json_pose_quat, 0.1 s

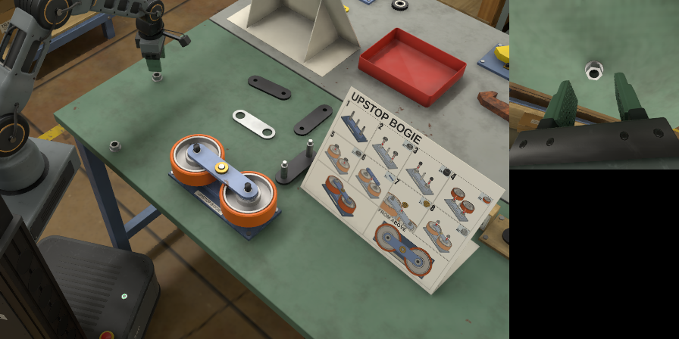R 524 -215 73, 1 -1 -100, -99 -17 -1, 51. Base. Camera -725 -828 1229, 61 15 -78, 24 -97 0
{"arm": {"position": [0.524, -0.215, 0.073], "rotation": [0.001, -0.764, 0.645, -0.006], "gripper": 0.051}, "base": [0.000, 0.000, 0.000]}

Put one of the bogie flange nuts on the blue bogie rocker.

{"arm": {"position": [0.524, -0.217, 0.069], "rotation": [0.002, -0.763, 0.646, -0.005]}}
